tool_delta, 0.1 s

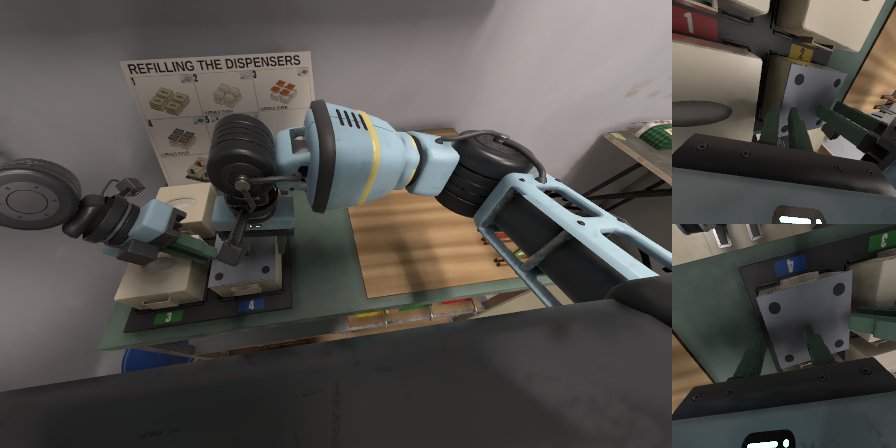R -136 371 206, -15 99 -1, -98 -15 -14, 52. L -241 369 191, 50 86 7, 85 -50 13, 13. Base. Head -8 55. Camera 1303, 0 82 57, 100 0 0

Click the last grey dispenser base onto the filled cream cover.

R529519487507500500513 L509521454498501500540 B500500500
